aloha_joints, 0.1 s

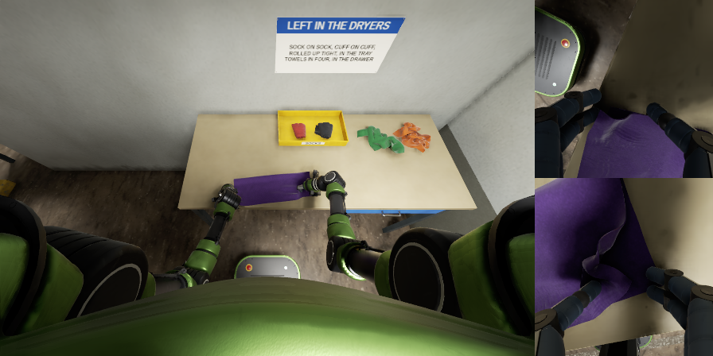R joints 10 5 67 45 -71 72, 506 -218 841, 15 1 -99, -17 -98 -3, 50, tips 0 -34 146, 12 33 147, -12 33 147. L joints -12 -8 82 -34 -40 -128, 454 184 842, 5 2 -100, 94 34 6, 51, tips 0 35 145, 12 -33 147, -12 -33 146. Torso joints 828. Base. Head 0 63. Camera 96 0 1813, 45 0 -89, 0 -100 0
[-0.216, -0.146, 1.434, -0.599, -0.705, -2.232, 0.40, 0.000, 0.035, 0.145, 0.012, -0.033, 0.147, -0.012, -0.033, 0.146, 0.178, 0.086, 1.176, 0.788, -1.235, 1.251, 0.40, 0.000, -0.034, 0.146, 0.012, 0.033, 0.147, -0.012, 0.033, 0.147, 0.828, 0.000, 0.000, 0.000, 0.000, 1.100]

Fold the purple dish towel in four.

[-0.218, -0.146, 1.435, -0.595, -0.712, -2.235, 0.41, 0.000, 0.035, 0.146, 0.012, -0.034, 0.147, -0.012, -0.033, 0.146, 0.177, 0.086, 1.178, 0.784, -1.237, 1.251, 0.40, 0.000, -0.034, 0.146, 0.012, 0.033, 0.147, -0.012, 0.034, 0.147, 0.828, 0.000, 0.000, 0.000, 0.001, 1.099]
